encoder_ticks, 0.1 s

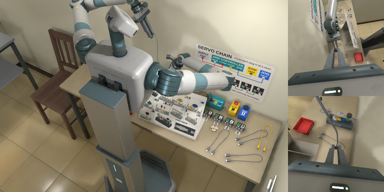R joints 57 26 -87 97 78 -49 -34, 520 59 153, -7 59 -80, 99 13 1, 14. L joints 93 51 -79 121 107 -74 -20, 510 130 493, 0 -46 -89, -100 1 0, 14. Torso joints 925. Base. Camera -663 -660 1528, 52 40 -75, 53 -84 -8
2699,2349,1054,3152,2940,1487,1659,14,3104,2623,1147,3422,3265,1203,1824,14,925,0,0,2048

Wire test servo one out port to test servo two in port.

2691,2442,1063,3193,2975,1489,1607,0,3094,2554,1136,3440,3216,1243,1907,0,925,0,0,2048
